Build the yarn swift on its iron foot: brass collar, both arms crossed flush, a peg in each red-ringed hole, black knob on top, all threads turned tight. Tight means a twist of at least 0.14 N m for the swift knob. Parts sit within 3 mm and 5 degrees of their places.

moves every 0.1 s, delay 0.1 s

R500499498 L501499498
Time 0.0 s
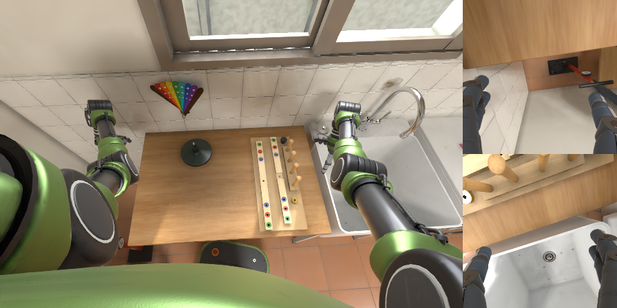C563 R604711358500600500518500598126t500425646i512574647m488574647e580625299 L374711360500600500482500402126t500575645i512426647m488426647e419635305

R501499502504500499500
R502499509510500498500
R502496517519500496500
R502489524528499494500
R501479524535499492500
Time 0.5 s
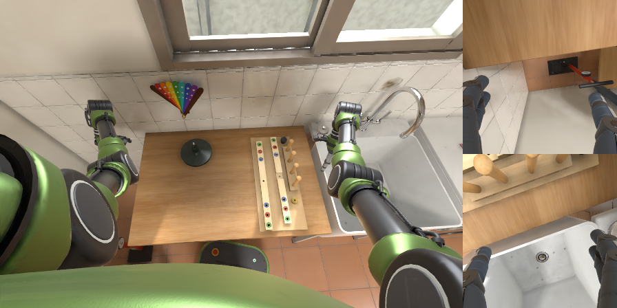C563 R605711362503599512518488598126t500425646i512574647m488574647e579629295 L374711360500600500482500402126t500575645i512426647m488426647e419635304

R498465520539499491500
R496452514540499491500
R492439506540499491500
R490429498539499491500
R489433492534499492500
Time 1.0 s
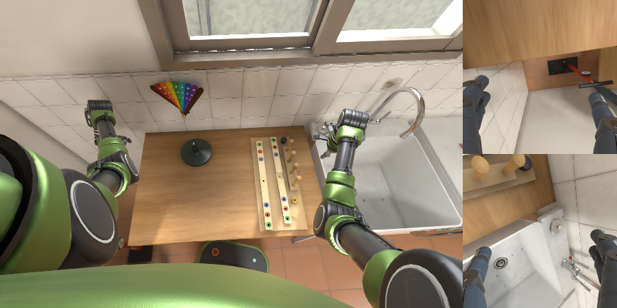C563 R604695371513580559513440579126t500425646i512574647m488574647e571646273 L374711360500600500482500402126t500575645i512426647m488426647e419635305

R491444490526499494500
R494463492517499496500
R497480495
L501499500
hold
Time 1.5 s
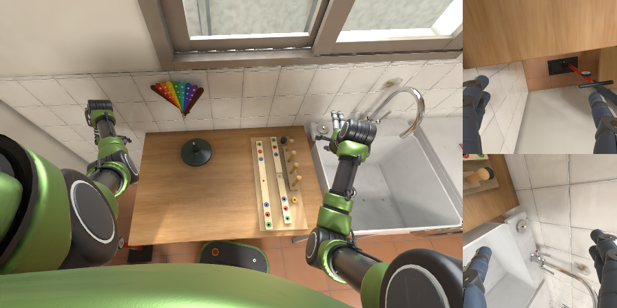C562 R601677369517559579507419559126t500425646i512574647m488574647e565652257 L374711361500600500482500402126t500575645i512426647m488426647e419635305

R501499499
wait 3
R501499498
hold
R502499498
hold
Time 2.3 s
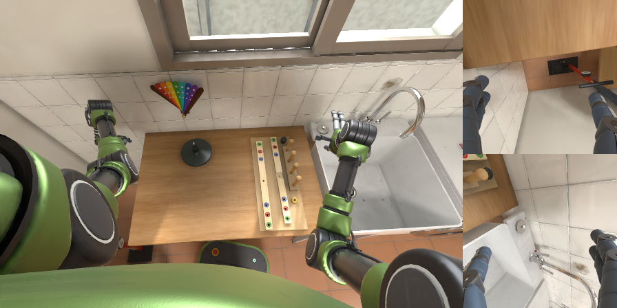C563 R601676369517558579507419558126t500425646i512574647m488574647e565653256 L374711361500600500482500402126t500575645i512426647m488426647e419635305

hold
hold
hold
B501501507
B502504522
B503507540
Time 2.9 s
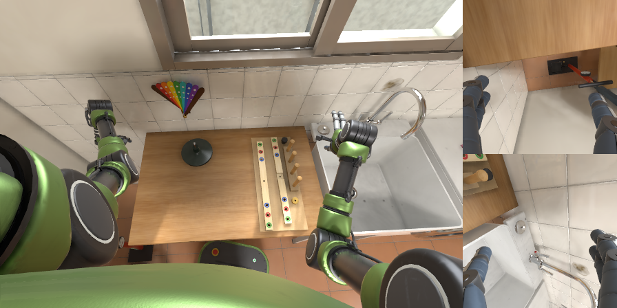C562 R601676369517558579507419558126t500425646i512574647m488574647e565653255 L373711361500600500482500402126t500575645i512426647m488426647e419635306

B504509554
B505510560
B505510558
B504508548
B502505531
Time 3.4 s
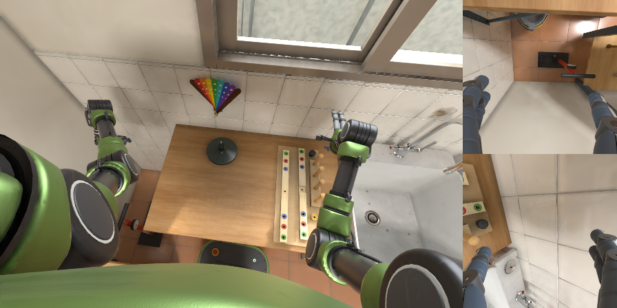C563 R601676368517558579507419558126t500425646i512574647m488574647e567653254 L374712360500600500482500402126t500575645i512426647m488426647e422635306

hold
hold
hold
hold
hold
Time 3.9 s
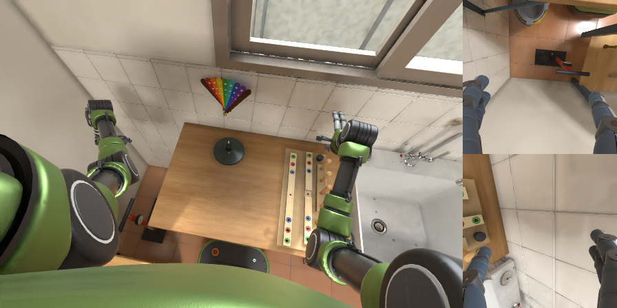C562 R601677369517558579507419558126t500425646i512574647m488574647e564653256 L374711361500600500482500402126t500575645i512426647m488426647e419635305

hold
R498499499
hold
hold
hold
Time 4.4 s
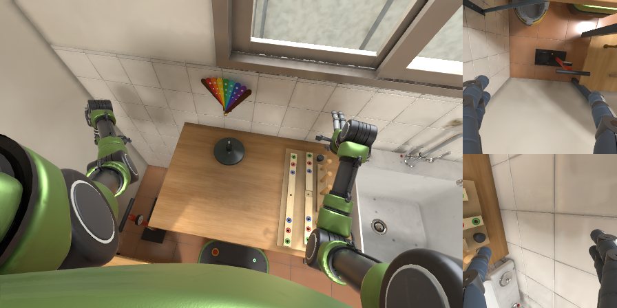C563 R601676368517558579507419558126t500425646i512574647m488574647e565653255 L374711361500600500482500402126t500575645i512426647m488426647e420635305

hold
hold
L500499499
hold
R501502498 L501502499
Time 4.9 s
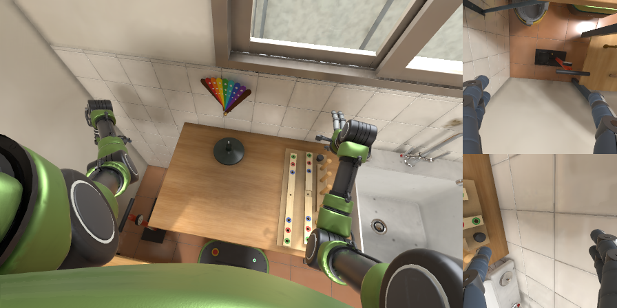C563 R601676368517558579507419558126t500425646i512574647m488574647e565653256 L374711361500600500482500402126t500575645i512426647m488426647e419635305

R501508498e500508501 L501508498e500508501
R501517498e500517501 L501516498e500516502
R501527499e500525501 L501525498e499523502
R501532499e500527501 L501531499e499525503
R500532499e500528501 L501531500e499525503
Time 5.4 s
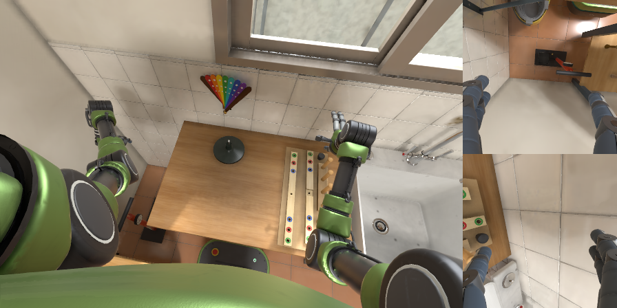C563 R601677369517558579507419558126t500425646i512574647m488574647e565652256 L374712361500600500482500402126t500575645i512426647m488426647e419634305

R500530499e500528501 L500530500e499526503
R500527499e500528501 L500527499e500527502
R501527498e500528502 L500526498e500527501
R501527498e501528501 L501526498e500527501
R501527498e501528502 L501526499e500527501
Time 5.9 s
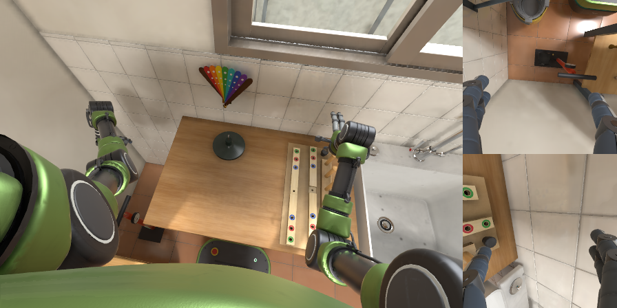C563 R601678368517558579507419558126t500425646i512574647m488574647e565652255 L374713361500600500482500402126t500575645i512426647m488426647e419633306

R501525499e501528502 L501524499e500528501
R501519499e501526503 L501518499e501527500
hold
hold
hold
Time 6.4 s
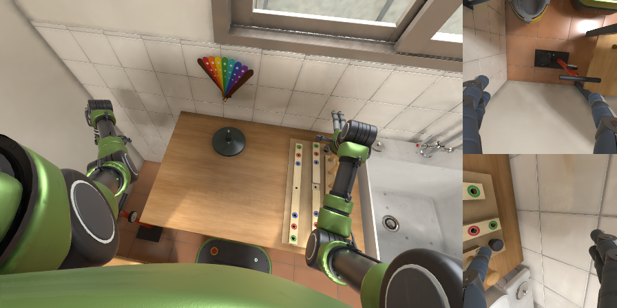C563 R601676368517558579507419558126t500425646i512574647m488574647e565652255 L374711361500600500482500402126t500575645i512426647m488426647e419635305

hold
R494500508502505502500t500501500i500499500m500499500
R486500519505510505500t500510500i500490500m500490500 L500500499
R473500533508518509500t500512500i500488500m500488500
R463501542510526514500t500511500i500489500m500489500
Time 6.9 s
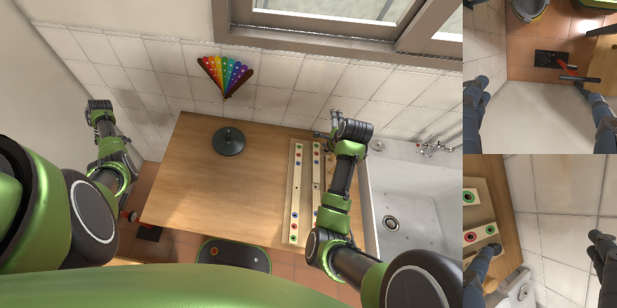C563 R599676372520557580512418555120t500431646i512568647m488568647e564652257 L374711361500600500482500402126t500575645i512426647m488426647e419635305

R452503547511533519500t500510499i500490499m500490499
R444505546511538523500t500511500i500489500m500489500
R437509539510540527500t500511500i500489500m500489500
R433512532508542530500t500512500i500488500m500488500
R429516523506543532500t500511500i500489500m500489500
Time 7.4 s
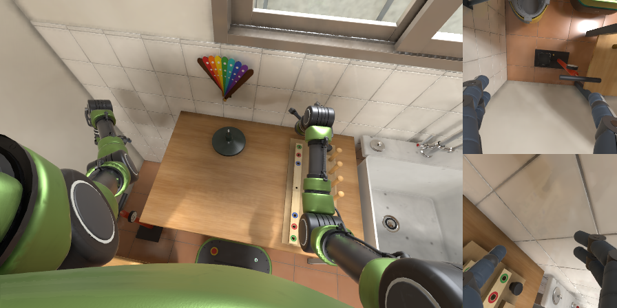C563 R579678389541554573555421528087t500447646i512551647m488551647e560649267 L374711361500600500482500402126t500575645i512426647m488426647e419635305

R426518516503544534500t500511500i500489500m500489500
R423520508500544536500t500511500i500488500m500488500
R419520503498545537500t500503500i500497500m500497500
R416520497495545538500t500515497i500489498m500489498
R414519493493544539500t500502500i500499500m500499500
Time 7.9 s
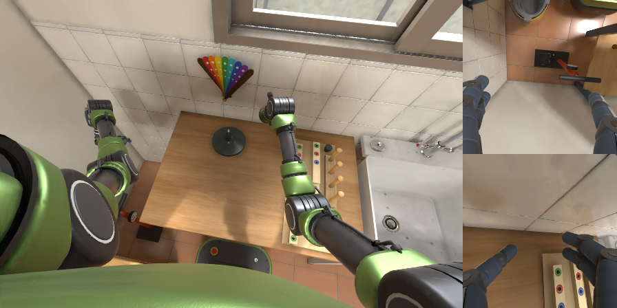C563 R550686394549574546587455481059t500461646i512538647m488538647e552644279 L374711361500600500482500402126t500575645i512426647m488426647e419635305

R412516490490544539500t500514497i500489498m500489498
R412512488488543539500t500498501i500500501m500500501
R416507489487540537500
R424503489488536533500i500503501m500503501
R439499492490529526500
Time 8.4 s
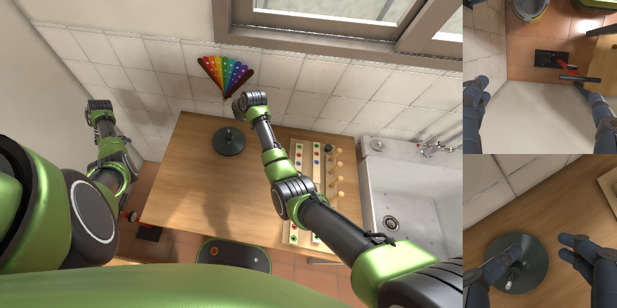C563 R515692390521597512575492435048t500467645i512532647m488532647e542637288 L374711360500600500482500402126t500575645i512426647m488426647e420635305

R455497494492522520500
R473497496495513512500
hold
hold
hold
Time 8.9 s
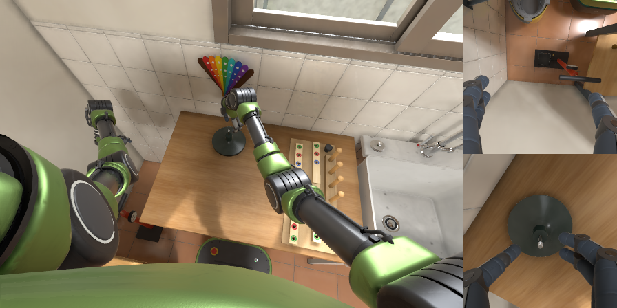C563 R500692388501600500558500419050t500466646i512533647m488533647e538633292 L374711360500600500482500402126t500575645i512426647m488426647e420635305

hold
R497507496t500504500i500496500m500496500
R493516494t500504499
R492524493t500515497i500488498m500488498
R493527494t500504499i500497499m500497499
R496528496500500501500t500513497i500490498m500490498
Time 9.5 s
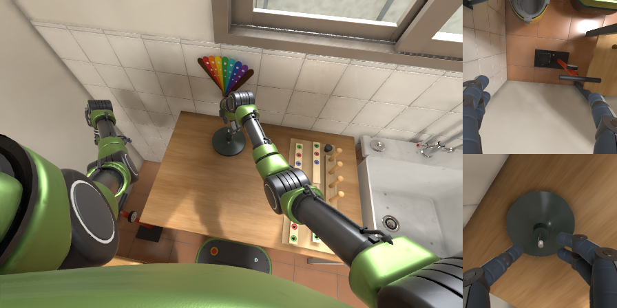C563 R498696387500600500558500419040t500471645i512529646m488529646e537633291 L374711360500600500482500402126t500575645i512426647m488426647e419635305

R498529498t500495502i500503501m500503501
R500529499
R501528499
R501526498
R501523498
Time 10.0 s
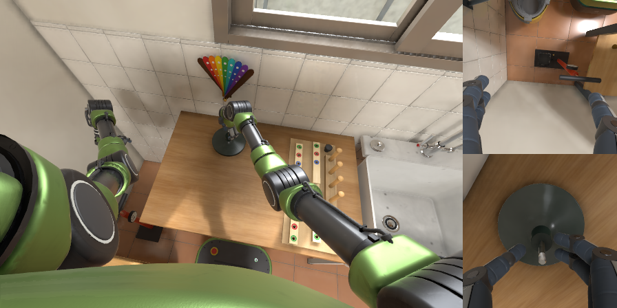C563 R497708387500600500558500419038t500472646i512527646m488527646e536631293 L374711361500600500482500402126t500575645i512426647m488426647e420635305

R501515498
hold
hold
R501500498
hold
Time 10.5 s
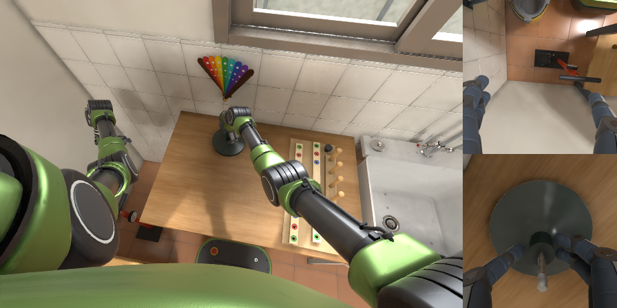C563 R497714387500600500558500419040t500471646i512528647m488528647e535629295 L374711360500600500482500402126t500575645i512426647m488426647e420635305

hold
Rt500505500i500496500m500496500
R500499499500501500500i500495500m500495500
Rt500506500i500495500m500495500
R501498499500500500500t500506500i500495500m500495500
R501498499t500506500i500498500m500495500
Rt500501500m500499500
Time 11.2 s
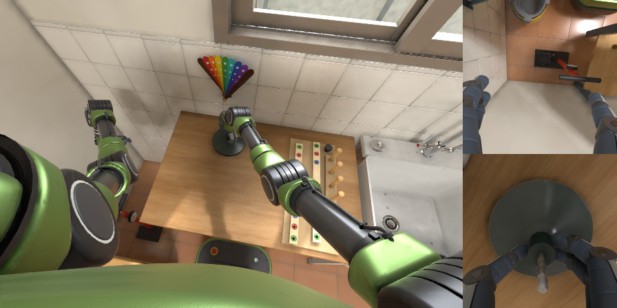C563 R497714387500600500558500418029t500477646i512523647m488523647e535629296 L374711360500600500482500402126t500575645i512426647m488426647e420635305

Rt500513495i500490497m500490497
R502499497t500524489i500480493m500481493
R505498493t500531483i500474489m500474489
R511498486
R518498477t500531484i500475490
R524498468t500533483i500478491m500478491
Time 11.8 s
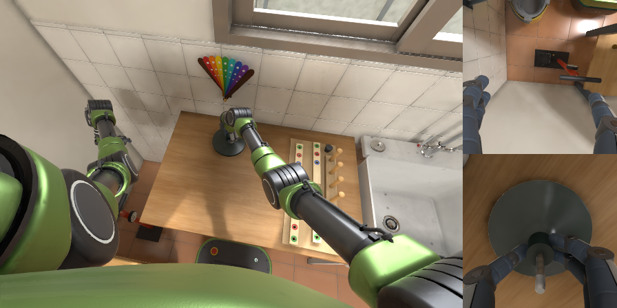C563 R498714385499600500558500419024t500477645i512519646m488518646e536630293 L374712360500600500482500402126t500575645i512426647m488426647e420635304

R530498460i500479491m500479491
R533498456
R535498455
R534498457
R533498457499500499500
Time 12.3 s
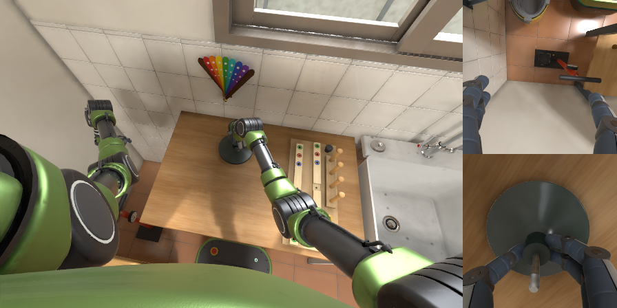C563 R507714373499600501558501419024t500474646i512515645m488515645e544643277 L374711360500600500482500402126t500575645i512426647m488426647e420636303

R533498458
R532498460
R530498461
R526498466
R521498472
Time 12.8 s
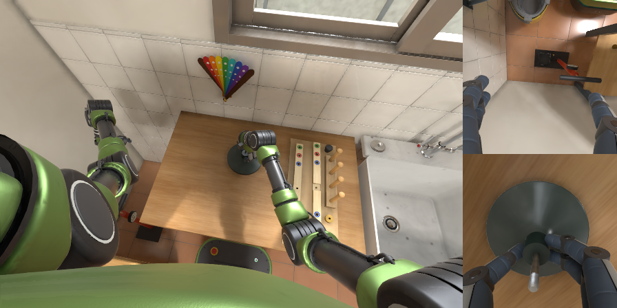C563 R518714360499600501558501419024t500474646i512515645m488514645e550651261 L374711360500600500482500402126t500575645i512426647m488426647e420635303

R513499483
R505499493
R501500499
R499499501
R499499501
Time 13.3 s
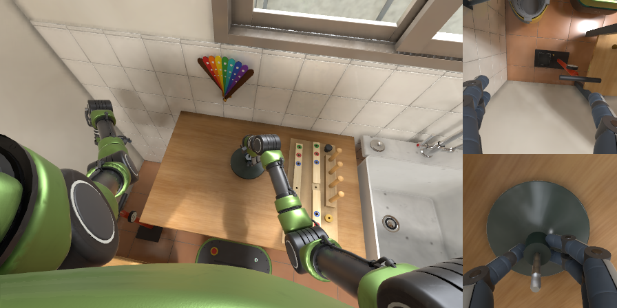C563 R520714356500600500558500419024t500475646i512516645m488516645e552652257 L374711360500600500482500402126t500575645i512426647m488426647e420635304

hold
L501499499
Rt500533483i500478490m500478490
hold
hold
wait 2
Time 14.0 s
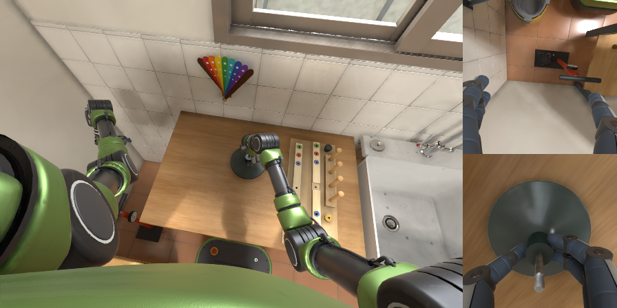C563 R520714357500600499558499419024t500477645i512518645m488517645e551652259 L374711361500600500482500402126t500575645i512426647m488426647e419635305

R500498500
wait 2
Rt500525490i500482493m500482493
Rt500509497i500494498m500494498
Rt500499500i500501500m500501500
Rt500498500i500502500m500502500
Rt500497500i500503500m500503500
R501498499t500496500i500503500m500503500
R501490498t500490500i500512500m500513500
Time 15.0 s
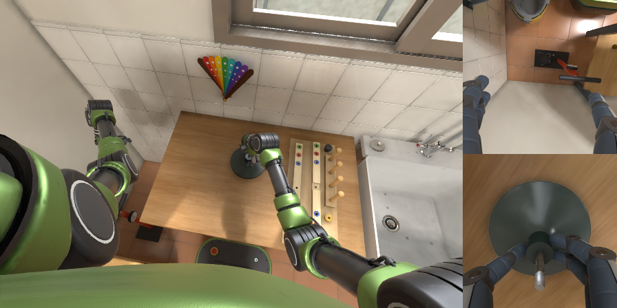C563 R520714358500600500558500419030t500474645i512522646m488521646e551652259 L374711361500600500482500402126t500575645i512426647m488426647e419635305

R501479498t500492500i500512501m500512501
R502466498i500509501
R506456496500501500500
R518448489500502500500
R533447480500503500500
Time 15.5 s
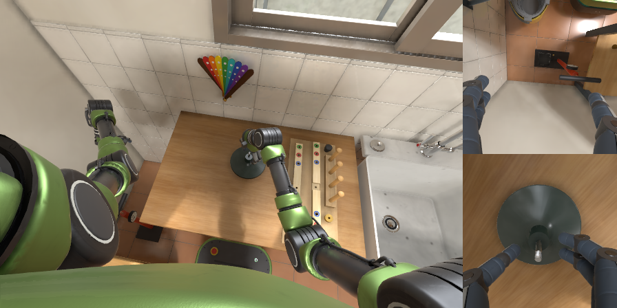C563 R521703357500600500558500418050t500466645i512533647m488533647e551652258 L374711361500600500482500402126t500575645i512426647m488426647e419635305

R551458470500504500500
R563473462500505500500
R571490457499506500500
R573501455499506499500
R572508454499506499500
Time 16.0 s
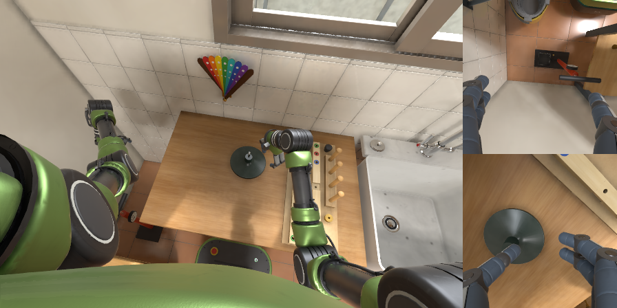C563 R541691345499600500553501415050t500465645i512533647m488533647e556654247 L374711361500600500482500402126t500575645i512426647m488426647e419635305

R571511452500507499500
R569513449500507500500
R567513446500507500500
R564514442500507500500
R562514440500506499500
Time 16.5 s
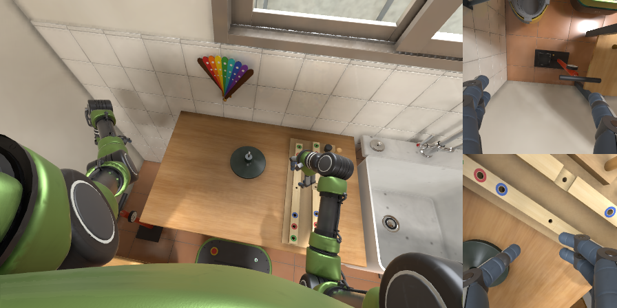C563 R569695326499600500545501410050t500465645i512533647m488533647e556655229 L374711361500600500482500402126t500575645i512426647m488426647e419635305

R559514437500506499500
R556515436499506499500
R552518438499505499500
R547521442499504499500
R537522454
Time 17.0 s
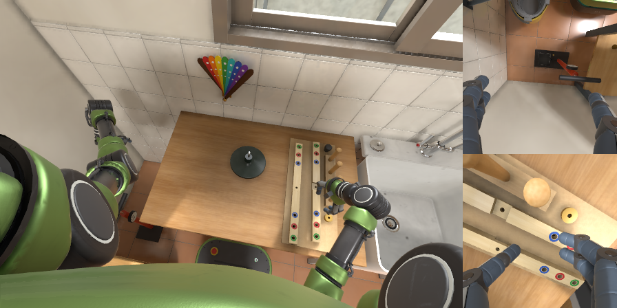C562 R591701303500600501537501407050t500465645i512533647m488533647e545653219 L374711361500600500482500402126t500575645i512426647m488426647e419635306

R526522467500502500500
R515516482
hold
hold
R501501498
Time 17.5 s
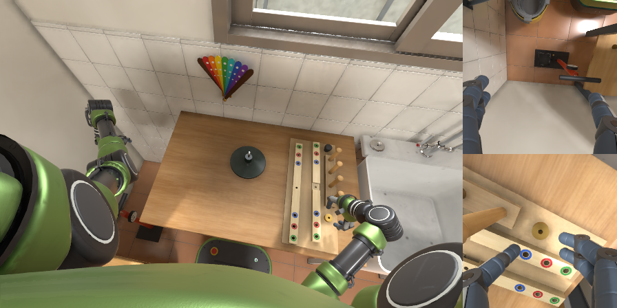C562 R600707292499600501535501406050t500465645i512533647m488533647e540653220 L374711361500600500482500402126t500575645i512426647m488426647e419635306

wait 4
R501501499
hold
hold
hold
R502508500t500504500i500496500m500496500
R503517500t500505500i500495500m500495500
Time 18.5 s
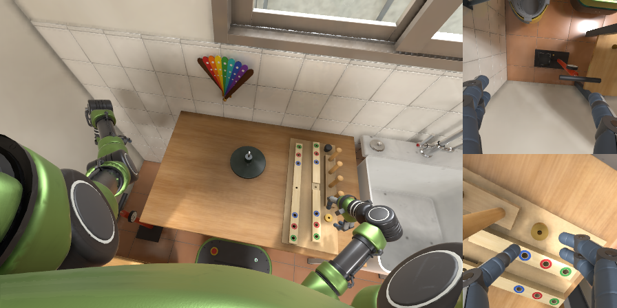C562 R600708292500600500535500406050t500465645i512533647m488533647e540653220 L374711361500600500482500402126t500575645i512426647m488426647e419635306

R504525501t500505500i500495500m500495500
R504528501t500502500i500499500m500499500
R503527500t500508498i500494499m500494499
R502523500t500502500i500498500m500497500
R501515499t500508499i500493499m500494499
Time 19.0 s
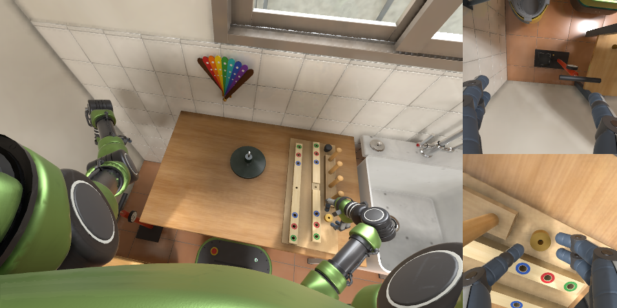C562 R601716293500600500535500406040t500471645i512528647m488528647e541653221 L374711361500600500482500402126t500575645i512426647m488426647e419635306

R500508499t500499501i500501500m500500501
Ri500501500m500501500
hold
Rt500498500m500501500
hold
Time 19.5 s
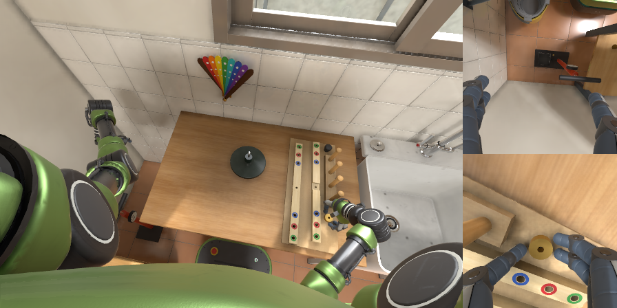C562 R601720293500600500535500406036t500473645i512526646m488526647e541653222 L374711361500600500482500402126t500575645i512426647m488426647e419635306

Rt500504500i500496500m500496500
R501500499500501500500m500495500
Rt500505500i500496500m500495500
Rt500505500i500496500m500495500
R500500499500500500500t500505500i500496500m500495500
Rt500499500i500496500m500499500
R500498499t500499500i500496500
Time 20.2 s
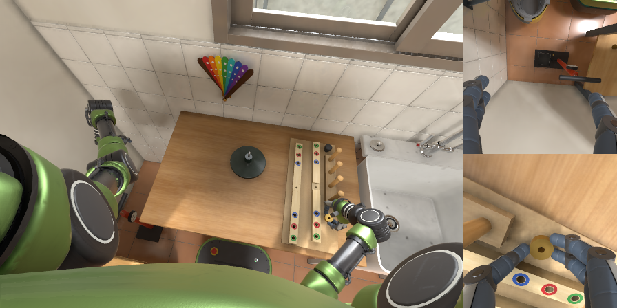C562 R601720293500600500534500406025t500479646i512521646m488521647e541653222 L374711361500600500482500402126t500575645i512426647m488426647e419635306

R501489499499499499500t500504499i500499500m500497499
R499479500498497499500t500510497i500497499m500494498
R490472507500486498500t500511497i500496498m500493498
R480470516502474496500i500496499m500494499
R471474523507462493500t500505499i500496499m500495499
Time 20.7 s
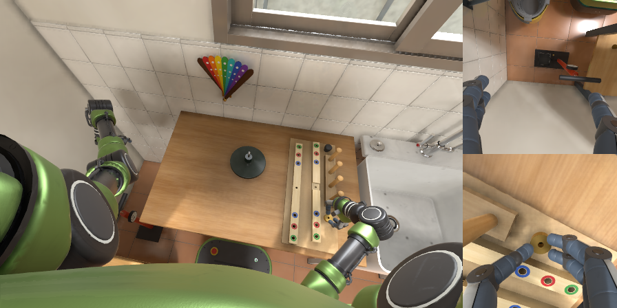C562 R600716293501600499538499408015t500485644i512517646m488517645e541653221 L374711361500600500482500402126t500575645i512426647m488426647e419635306

R471481522510462492500t500500502i500498501m500498501
R480489514508473495500i500498502m500498502
Rt500500502
Rt500502501i500496501m500496501
R500500500501498500500t500504501i500494500m500495500
